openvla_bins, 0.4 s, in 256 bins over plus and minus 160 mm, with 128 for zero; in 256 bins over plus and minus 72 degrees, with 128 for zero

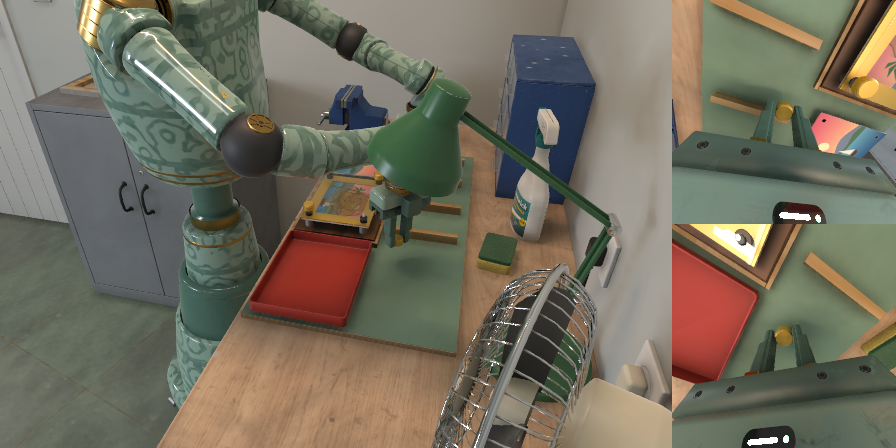R 121 28 1009, 0 82 57, 87 -28 41, 24. L 196 -145 1240, 0 84 55, -99 -7 12, 23. Base. Camera 1534, -1 -83 -56

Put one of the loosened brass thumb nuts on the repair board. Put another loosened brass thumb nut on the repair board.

128 154 145 128 173 158 29 131 160 150 128 162 150 31 128 128 128
